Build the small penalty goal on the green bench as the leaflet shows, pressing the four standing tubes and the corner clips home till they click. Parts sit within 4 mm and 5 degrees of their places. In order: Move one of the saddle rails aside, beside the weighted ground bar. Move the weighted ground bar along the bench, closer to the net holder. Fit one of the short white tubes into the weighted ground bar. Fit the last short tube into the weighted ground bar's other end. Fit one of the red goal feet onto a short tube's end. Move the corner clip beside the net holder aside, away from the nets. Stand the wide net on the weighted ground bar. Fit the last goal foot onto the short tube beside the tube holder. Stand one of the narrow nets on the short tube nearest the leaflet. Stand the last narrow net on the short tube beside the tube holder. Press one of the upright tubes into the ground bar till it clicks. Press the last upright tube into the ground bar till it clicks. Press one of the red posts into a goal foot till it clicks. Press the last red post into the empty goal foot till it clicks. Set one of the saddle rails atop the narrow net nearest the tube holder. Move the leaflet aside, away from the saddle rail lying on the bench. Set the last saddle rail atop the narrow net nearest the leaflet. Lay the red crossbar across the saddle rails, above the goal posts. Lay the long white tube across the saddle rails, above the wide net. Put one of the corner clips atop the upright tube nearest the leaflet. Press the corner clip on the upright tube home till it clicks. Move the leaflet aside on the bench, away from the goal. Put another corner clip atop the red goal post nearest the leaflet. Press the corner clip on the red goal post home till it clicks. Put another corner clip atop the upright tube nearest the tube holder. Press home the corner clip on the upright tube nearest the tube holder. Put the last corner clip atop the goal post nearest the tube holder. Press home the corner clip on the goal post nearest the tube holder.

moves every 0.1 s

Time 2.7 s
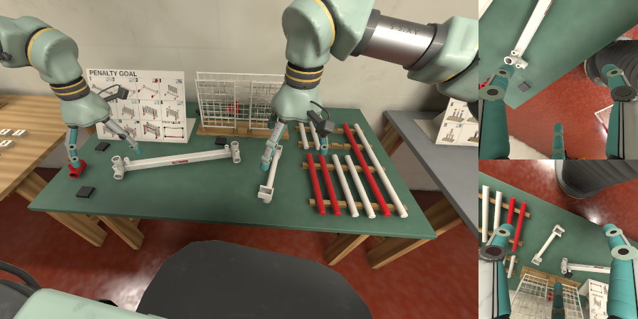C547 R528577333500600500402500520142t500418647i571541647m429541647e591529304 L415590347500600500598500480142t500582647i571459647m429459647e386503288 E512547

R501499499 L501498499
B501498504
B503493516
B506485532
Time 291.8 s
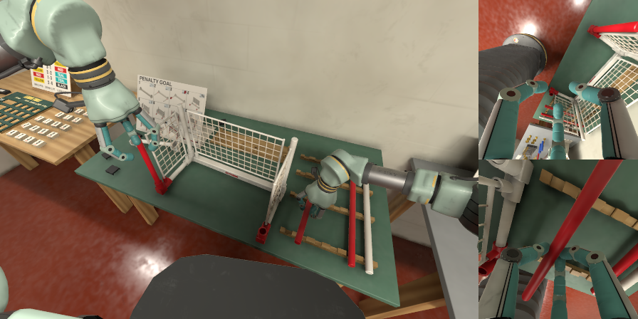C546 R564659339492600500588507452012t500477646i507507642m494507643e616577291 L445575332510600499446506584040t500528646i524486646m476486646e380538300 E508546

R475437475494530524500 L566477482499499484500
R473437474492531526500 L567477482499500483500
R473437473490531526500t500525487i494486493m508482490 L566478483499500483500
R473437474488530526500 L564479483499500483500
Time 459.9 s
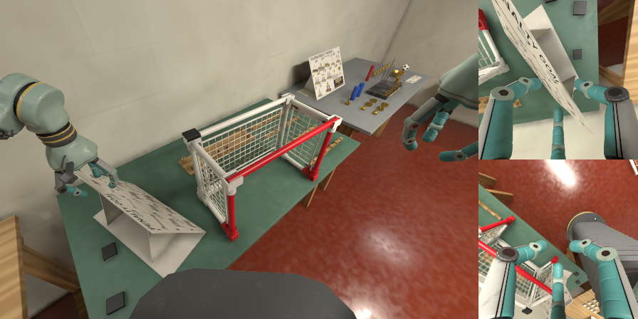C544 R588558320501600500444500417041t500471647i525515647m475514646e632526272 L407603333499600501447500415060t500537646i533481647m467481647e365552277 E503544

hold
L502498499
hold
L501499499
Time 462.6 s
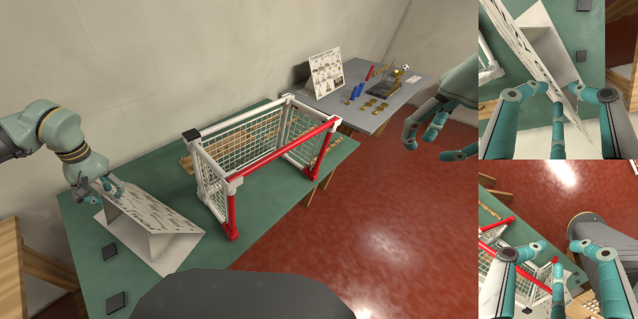C544 R588558320501600500444500417041t500471647i525515647m475514646e632526272 L407615334500600501446500416034t500526646i522487647m479488647e365557277 E503544

Lt500496500i496503500m504503500
Lt500496500i496503500m505503500
Lt500496500i496502500m505503500
Lt500496500i496502500m505503500
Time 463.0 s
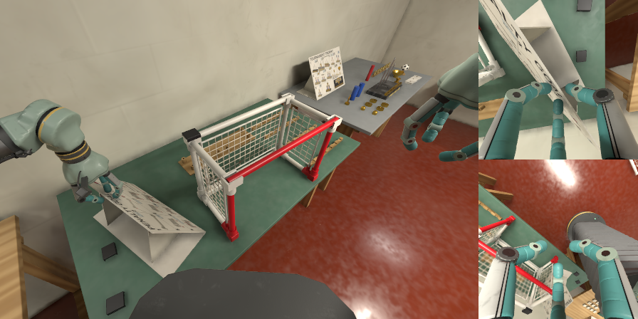C544 R588558320501600500444500417041t500471647i525515647m475514646e632526272 L407615334500600501446500416024t500521646i518490647m484491647e365557277 E503544

Lt500496500i496502500m505503500
Lt500496500i496502500m505504499
Lt500496500i496502500m506504499
Lt500496500i496503500m506504499
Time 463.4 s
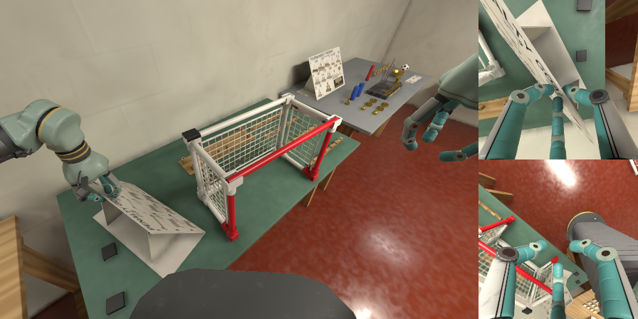C544 R588558320501600500444500417041t500471647i525515647m475514646e632526272 L407615334500600501446500416013t500516646i514492647m489493647e365557277 E503544

Lt500496500i496503500
Lt500496500i495503500m505504499
Lt500501500i495503499m505505499
Li494504499m505505499
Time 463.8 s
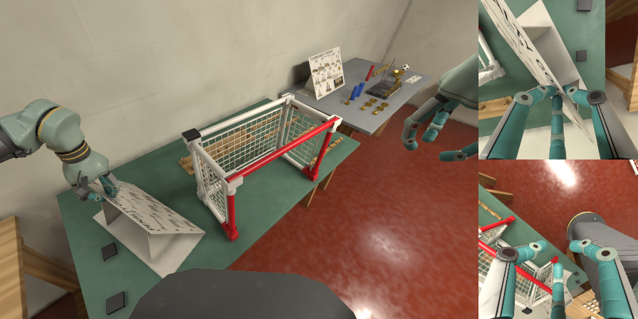C544 R588558320500600500444500417041t500471647i525515647m475514646e632526272 L407615334500600501446500416009t500515647i510493648m492493648e365557277 E503544

Li494504499
Li495504500
Lt500495498i495504497m506505496
Lt500488495i488508491m514510490
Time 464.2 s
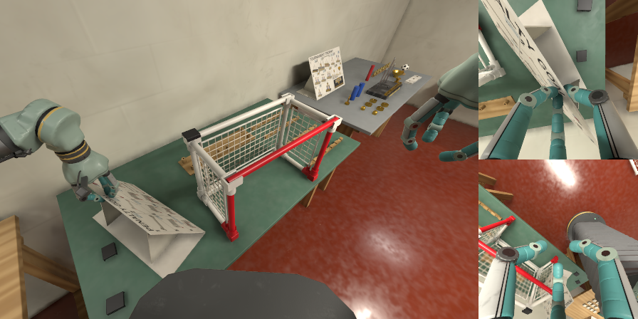C544 R588558320500600500444500417041t500471647i525515647m475514646e632526272 L407615334500600501446501416005t500516647i507495648m494495648e365557277 E503544

Lt500482491i481512484m522514483
Lt500481490i480513483m523514482
Li480512485
Li481512485m522514483
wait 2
L505494507
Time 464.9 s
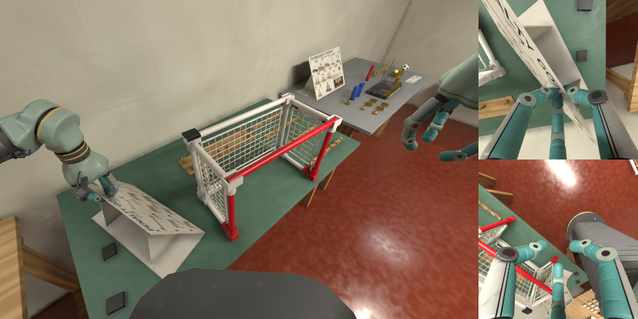C544 R588558320500600500444500417041t500471647i525515647m475514646e632526272 L407615334500600501446501416003t500515647i505496646m495496647e365557276 E503544

L510488515
L515484524
L518483527
L520484529498500501500
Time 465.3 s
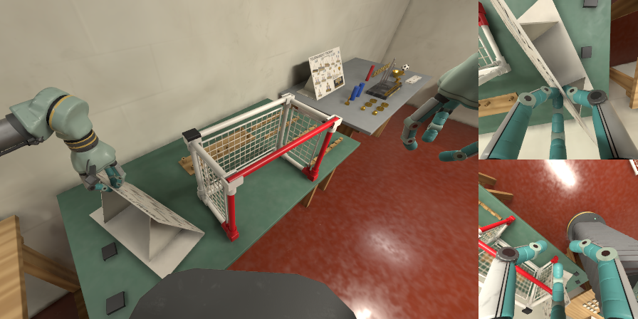C544 R588558320501600500444500417041t500471647i525515647m475514646e632526272 L412611341500600501446501416001t500514646i505497646m495497647e369556284 E503544

L520484529
L520483528
L518481526
L513476519t500485492
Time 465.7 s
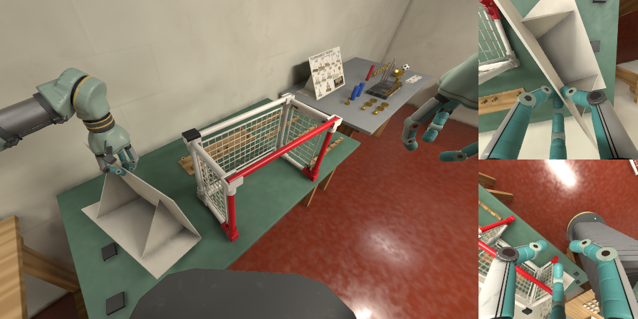C544 R588558320501600500444500417041t500471647i525515647m475514646e632526272 L418607350499600499446499416000t500512645i506497646m495497647e377554295 E503544

L508473511
L504477504
L502487501501500500500
L500495499
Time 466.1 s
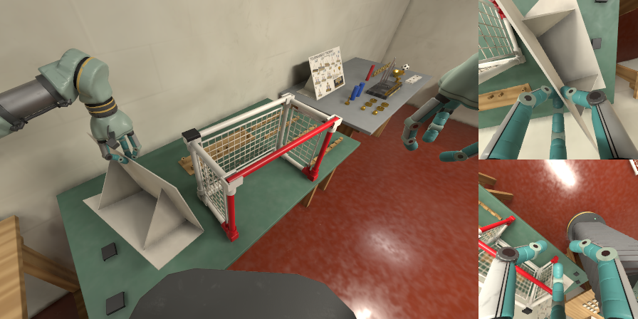C544 R588558320500600500444500417041t500471647i525515647m475514646e632526272 L421599354499600500446499416000t500512645i506498645m496497646e380550298 E503544

hold
hold
hold
L498497499500508500500
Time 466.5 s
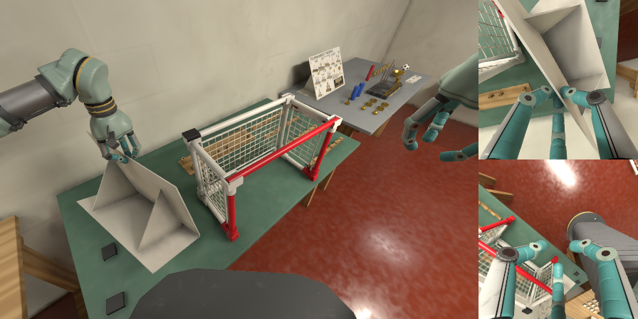C544 R588558320501600500444500417041t500471647i525515647m475514646e632526272 L421599355499600500446500416000t500512645i506498645m496498646e380550298 E503544

L496497500500517500500
L492497501500529500500
L490496501499537500500
L489496501499544500500
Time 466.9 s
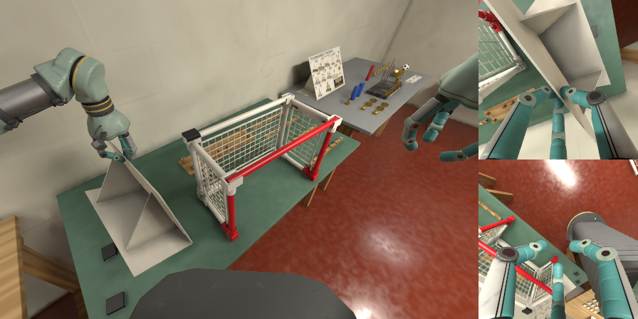C544 R588558320500600500444500417041t500471647i525515647m475514646e632526272 L419599355500600500428500430000t500512645i506498645m495498646e379548297 E503544

L488496502500547500500
L488496502500548500500
L488496502500548500500
L488496502500547500500
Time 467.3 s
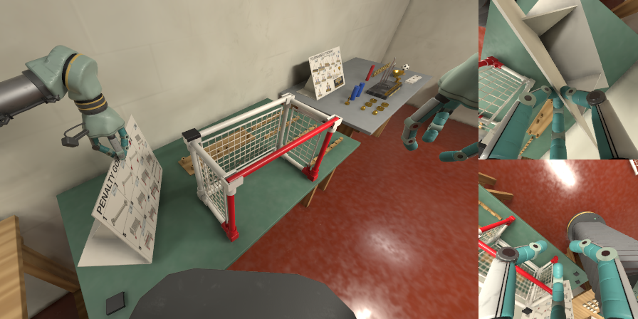C544 R588558320501600500444500417041t500471647i525515647m475514646e632526272 L414598356500600500401500487000t500512645i506498645m496498646e378545296 E503544

L487496502500548500500
L487496501500548500500
L488497501500547500500
L489502501501544500500
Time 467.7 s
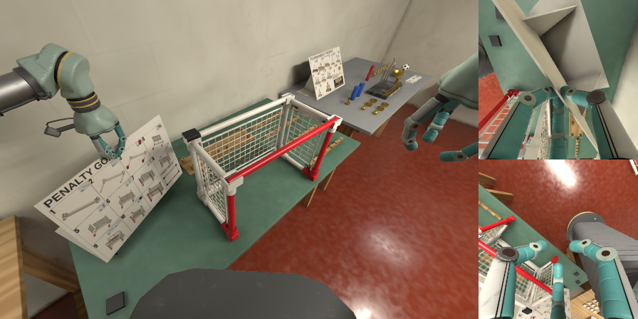C544 R588558320501600500444500417041t500471647i525515647m475514646e632526272 L409597357500600500410500543000t500512645i506498645m496498646e377543294 E503544

L491509501500538500500
L494516501501525500500
L497521501
L495518504501504500500
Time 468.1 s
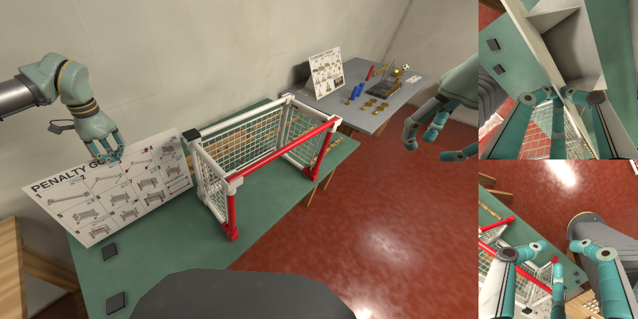C544 R588558320501600500444500417041t500471647i525515647m475514646e632526272 L407603358500600500430500572000t500512645i506498645m496497646e377545294 E503544

L490512509
L484506515
L480505520
L479505522
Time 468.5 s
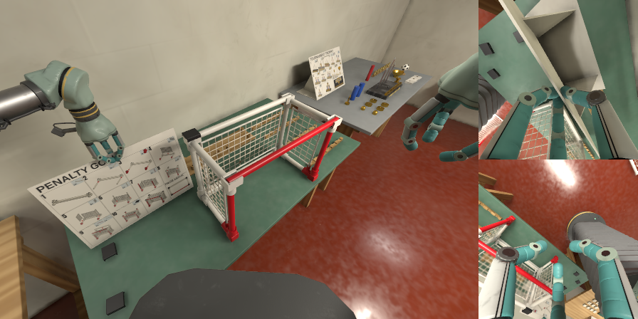C544 R588558320501600500444500417041t500471647i525515647m475514646e632526272 L402607363500600500431500573000t500512646i506498645m496497646e378547296 E503544

L478506522
L478508522
L478509522
L479509520
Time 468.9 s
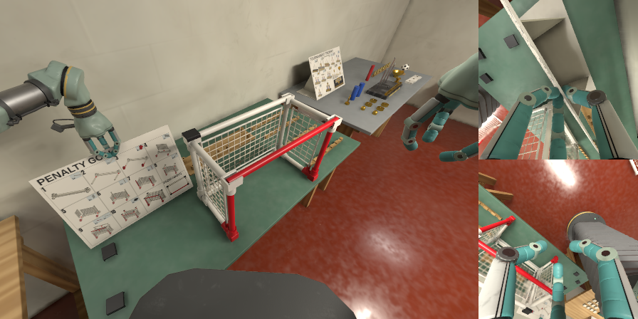C544 R588558320501600500444500417041t500471647i525515647m475514646e632526272 L395609370501600500431501573001t500514646i506498645m496497646e383548301 E503544

L481508518
L483507515
L486506513
L488506512
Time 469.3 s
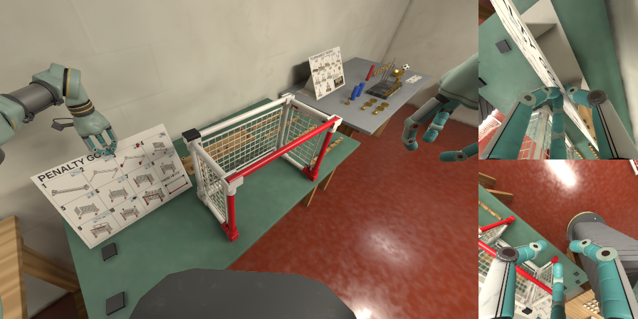C544 R588558320501600500444500417041t500471647i525515647m475514646e632526272 L388613378501600499431501572002t500515647i506498645m496497646e389550307 E503544

L489505511t500482490
L493503508
L497500503501500502500
L499500500
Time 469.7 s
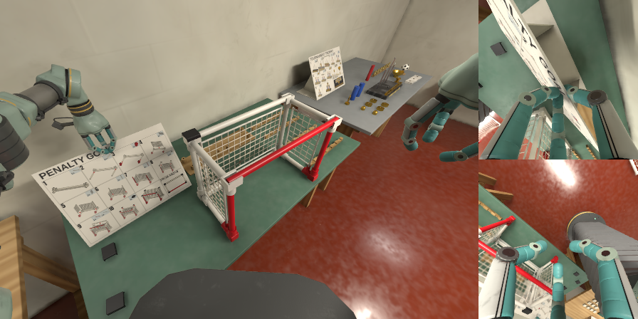C544 R588558320500600500444500417041t500471647i525515647m475514646e632526272 L385615381501600499431501572002t500516647i506498645m496497646e395552311 E503544

hold
hold
L499500499501500500500i481510486m520512484
Lt500491493i491504492m510506491
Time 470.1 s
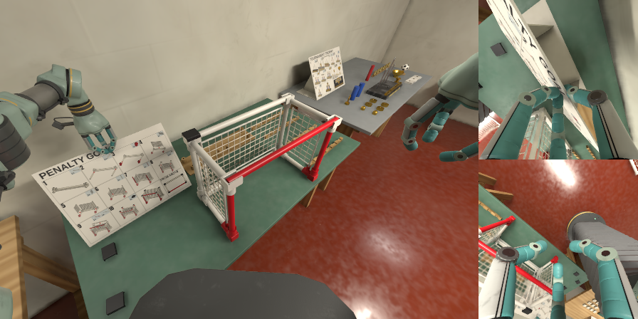C544 R588558320500600500444500417041t500471647i525515647m475514646e632526272 L385615381501600499431501573002t500516647i506498645m496497646e395552311 E503544

Lt500508498i511493500m488494499
Lt500517500i525485502m473485501
Lt500522501i525484503
Lm480488502
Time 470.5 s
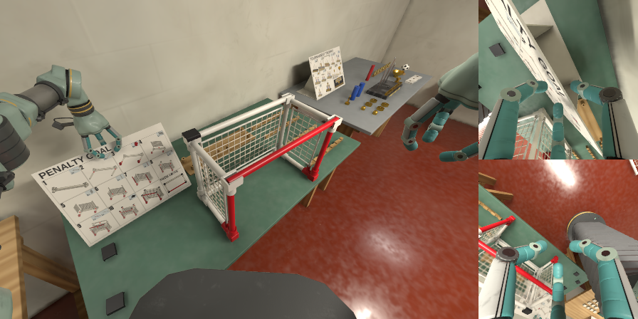C544 R588558320501600500444500417041t500471647i525515647m475514646e632526272 L385615381500600500431500573048t500534647i527484647m473485647e395552311 E503544

Lt500507500
Lm496498500
hold
hold
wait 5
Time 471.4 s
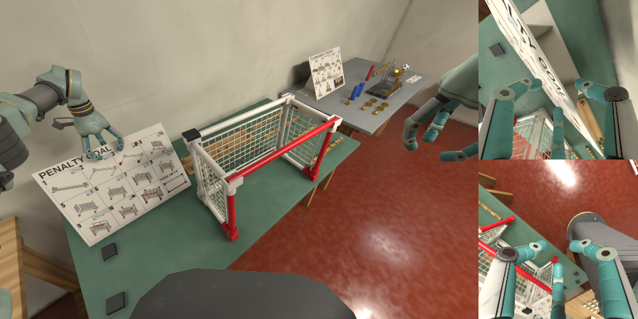C544 R588558320501600500444500417041t500471647i525515647m475514646e632526272 L385615381500600500431500573059t500538647i532481647m467481647e395552311 E503544

hold
L501497498
L500488499
L498477501
L497469502
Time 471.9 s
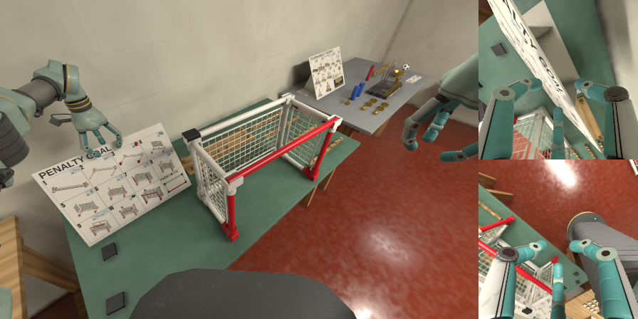C544 R588558320501600500444500417041t500471647i525515647m475514646e632526272 L384612382500600500431500572059t500538647i532481647m467481647e396550311 E503544

L497468502
L499477500
hold
hold
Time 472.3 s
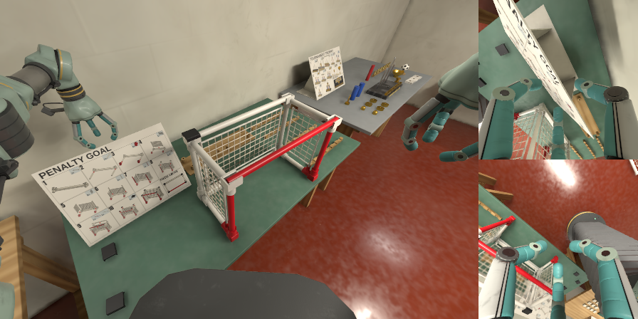C544 R588558320500600500444500417041t500471647i525515647m475514646e632526272 L383604383500600500431500573059t500538647i532481647m467481647e399546313 E503544

hold
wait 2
L501499496
hold
L501499496
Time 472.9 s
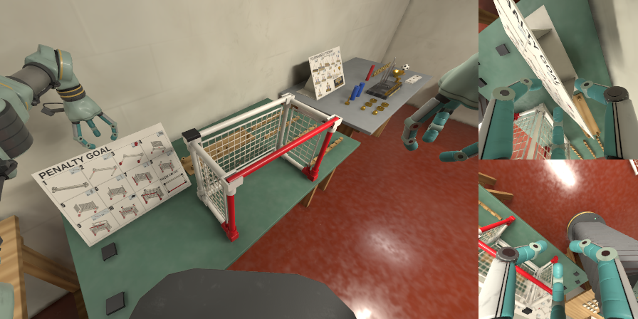C544 R588558320500600500444500417041t500471647i525515647m475514646e632526272 L383604383500600500431500573059t500538647i532481647m467481647e399546313 E503544

hold
hold
hold
B501498504
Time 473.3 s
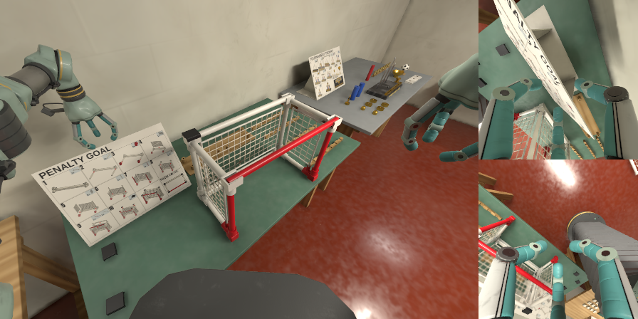C544 R588558320501600500444500417041t500471647i525515647m475514646e632526272 L383604383500600500431500573059t500538647i532481647m467481647e398546313 E503544

B506492516
B512483532
B518474547
B523467559
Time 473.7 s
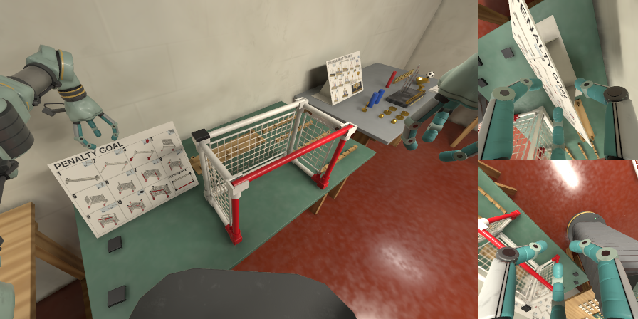C544 R589558320501600500444500417041t500471647i525515647m475514646e633526269 L384604383500600500431500573059t500538647i532481647m467481647e401546316 E503544

B527463567
B528462571
B527464569
B524467562
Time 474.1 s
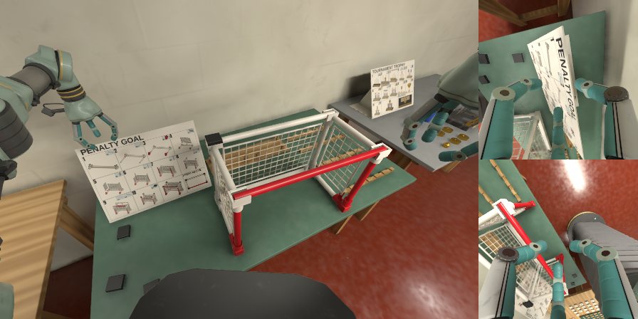C544 R588558320500600500444500417041t500471647i525515647m475514646e630526268 L383604383500600500431500572059t500538647i532481647m467481647e398546314 E503544

L497499496500500500500 B520473551
B514481537
B508490520
B503493511
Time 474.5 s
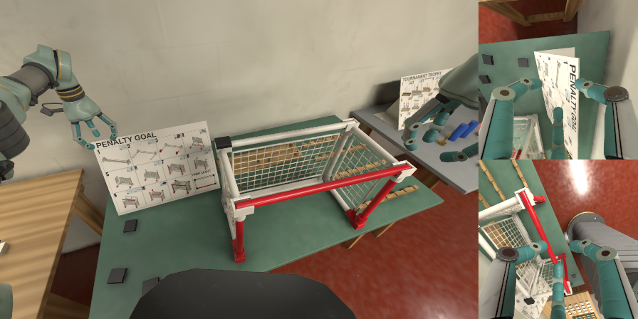C544 R588558319500600499444500417041t500471647i525515647m475514646e631526271 L383604382500600500431500572059t500538647i532481647m467481647e397546312 E503544

B502488517
B504478533
B507467549
B510458561
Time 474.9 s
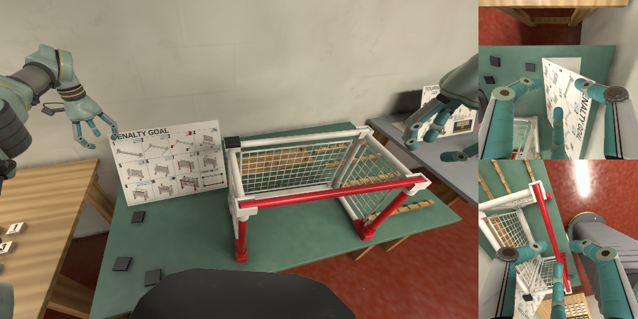C544 R589557320501600500444501417041t500471647i525515647m475514646e633526269 L384604383500600500431500572059t500538647i532481647m467481647e401546316 E503544

B512453568
B512453570
B511456566
B510461559
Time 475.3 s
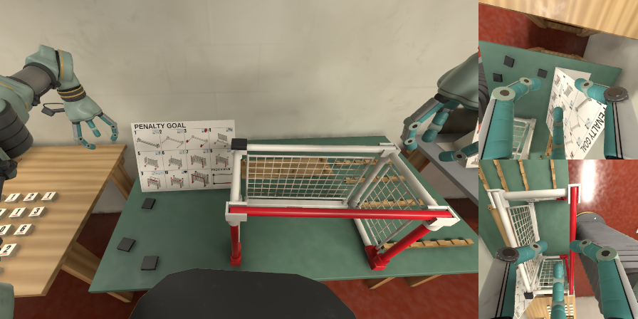C544 R588558320500600500444500417041t500471647i525515647m475514646e630526269 L383604383499600500431500573059t500538647i532481647m467481647e397546315 E503544

B507469547
B504480531
B502491513
hold
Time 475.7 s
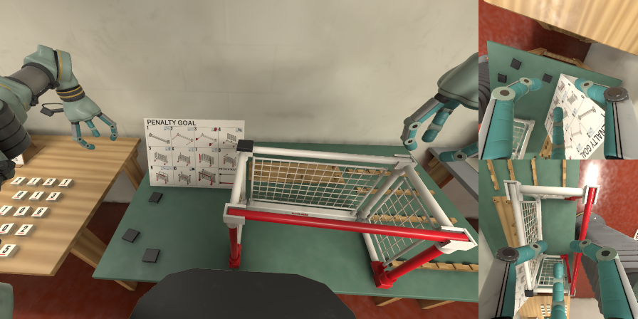C544 R588558319500600500444500417041t500471647i525515647m475514646e631526272 L383604382500600500431500573059t500538647i532481647m467481647e397546313 E503544

hold
hold
hold
hold
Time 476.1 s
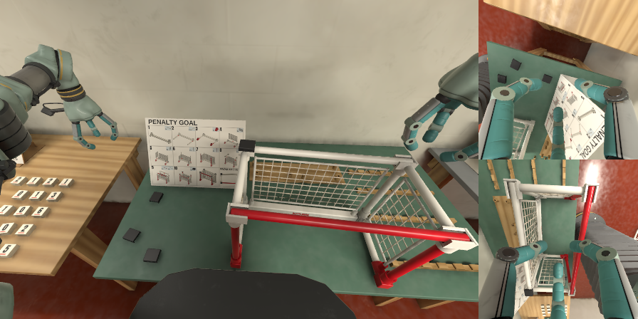C544 R588558320501600500444500417041t500471647i525515647m475514646e633526272 L383604383500600500431500573059t500538647i532481647m467481647e399546313 E503544

L512507494t500499500m501500500
L522519491500499500500
L533535487500498500500
L540545485500497500500
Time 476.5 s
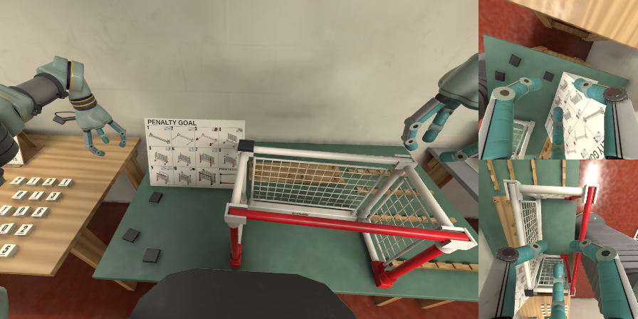C544 R588558320500600500444500417041t500471647i525515647m475514646e632526272 L391612380499600500430500572058t500537647i532481647m468481647e393548310 E503544

L544555484500496500500
L545559485500496499500
L540563487501496499500
L533564489501497499500
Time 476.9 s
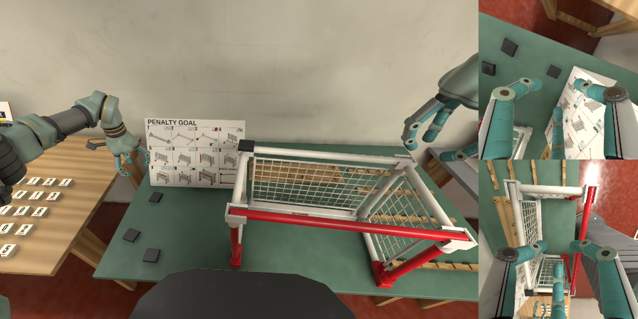C544 R588558320500600500444500417041t500471647i525515647m475514646e632526272 L405631376499600500427500569058t500537647i532481647m468481647e391559308 E503544

L524566491501497500500
L517565493500497500500
L511557495500497500500
L506545497
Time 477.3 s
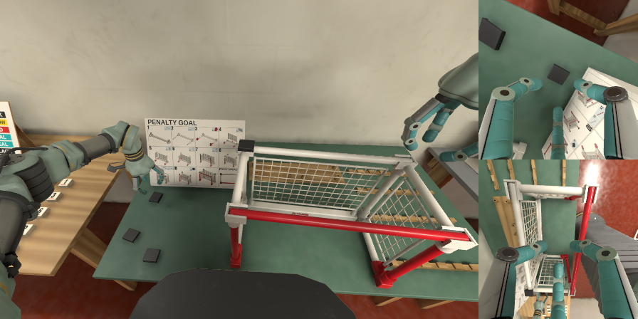C544 R588558320500600500444500417041t500471647i525515647m475514646e632526272 L412654374499600500425500566058t500537647i532481647m468481647e395572309 E503544

L503526498
L501512498
hold
hold
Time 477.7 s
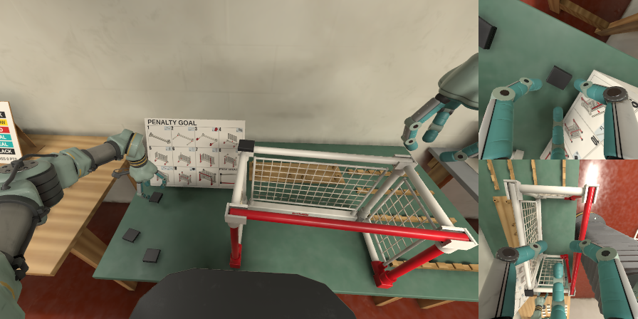C544 R588558320500600500444500417041t500471647i525515647m475514646e632526272 L412661374499600500424500565058t500537647i532481647m468481647e397577309 E503544

hold
L500498499500499500500
hold
L500502499
L499511499500500499500
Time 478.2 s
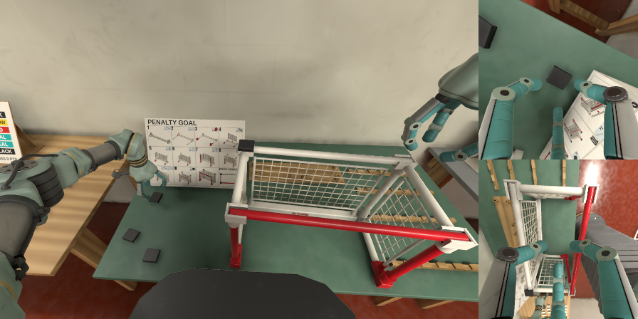C544 R588558320500600500444500417041t500471647i525515647m475514646e632526272 L412661374499600500424500565058t500537647i532481647m468481647e397577309 E503544

L498520499
L498526499
L499527499
L500524499501500500500
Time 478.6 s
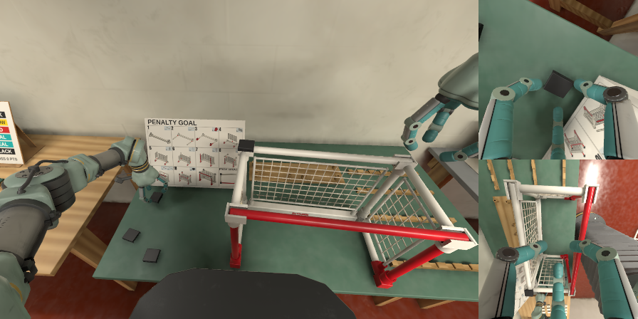C544 R588558320500600500444500417041t500471647i525515647m475514646e632526272 L412670374500600499424501565058t500537647i532481647m468481647e401582310 E503544

L500517498
L500508498
hold
hold
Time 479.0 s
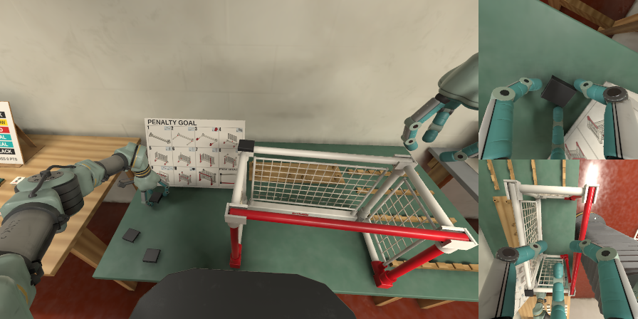C544 R588558320500600500444500417041t500471647i525515647m475514646e632526272 L412674374500600500424500565058t500537647i532481647m468481647e403585310 E503544

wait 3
L500498500
hold
hold
L500498499
hold
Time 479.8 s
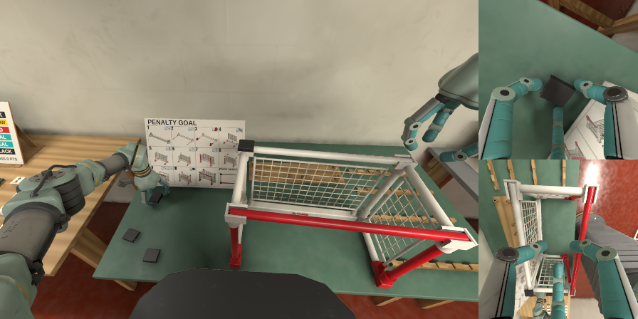C544 R588558320500600500444500417041t500471647i525515647m475514646e632526272 L412674374500600500424500565058t500537647i532481647m468481647e404585310 E503544

hold
Lt500495500i496502500m504503500
Li495503500m505503500
Lt500495500m505503500
Lt500495500i495503500m505503500
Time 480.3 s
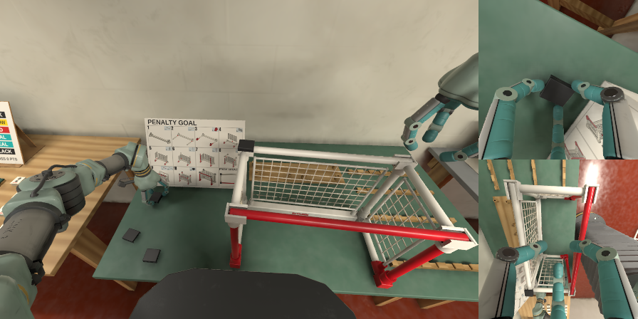C544 R588558320500600500444500417041t500471647i525515647m475514646e632526272 L412674374500600500424500565049t500532647i529483647m472484647e404585310 E503544

Lt500495500i495503500m505503500
Lt500497499i496503498m505503498
Lt500492497i490506496m511506496
Lt500487495i484510493m517510493
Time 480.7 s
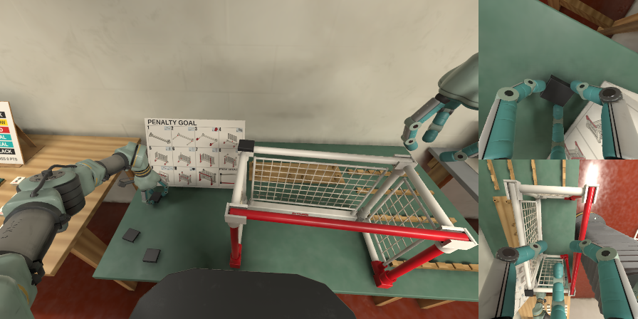C544 R588558320500600500444500417041t500471647i525515647m475514646e632526272 L412674374500600500424500565045t500531647i527485646m474485647e404585310 E503544

Lt500486495i483509493m517510493
hold
hold
L501486497500501500500
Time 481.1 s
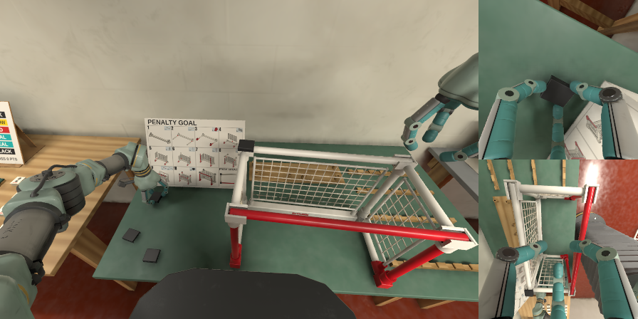C544 R588558320500600500444500417041t500471647i525515647m475514646e632526272 L412674374500600500424500565043t500530646i526485646m475485647e404585310 E503544

L505474495500502500500
L516465485500507500500
L530466473500513500500
L541466464500518500500
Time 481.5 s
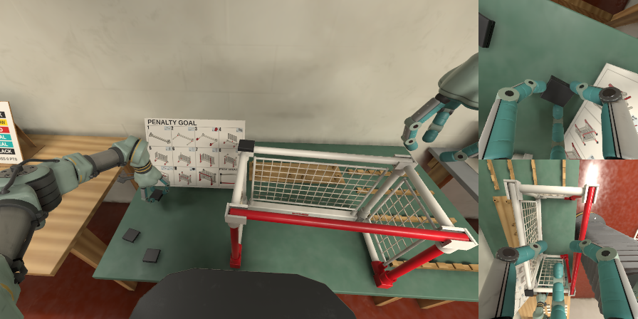C544 R588558320500600500444500417041t500471647i525515647m475514646e632526272 L419663369500600501431500572043t500530646i526485646m475485647e396579307 E503544

L548465460500521500500
L550465457499522500500m516511492
L551464457499522500500
L551463458499522500500
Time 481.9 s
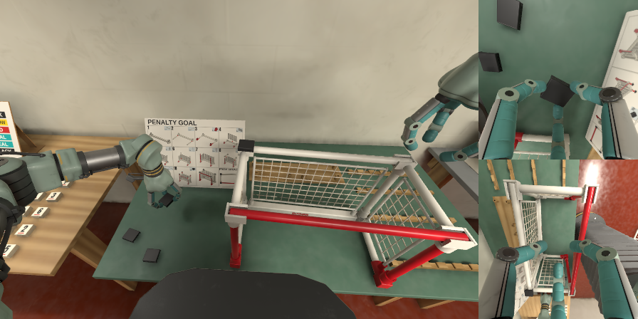C544 R588558320500600500444500417041t500471647i525515647m475514646e632526272 L436651355500600501452499588043t500530646i526485646m475485646e390571305 E503544

L550460459499522499500
L548457460499523499500
L545453462499523500500
L542448465499523500500
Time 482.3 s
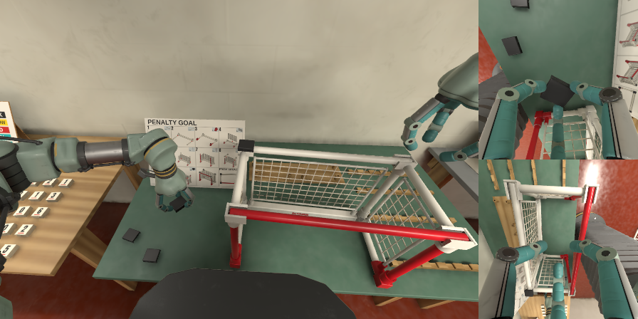C544 R588558320500600500444500417041t500471647i525515647m475514646e632526272 L453636341500600501478499598043t500530646i526485646m475485646e391564308 E503544

L539444468499523500500
L536440471499523500500
L534438473500523500500
L532437474500522500500
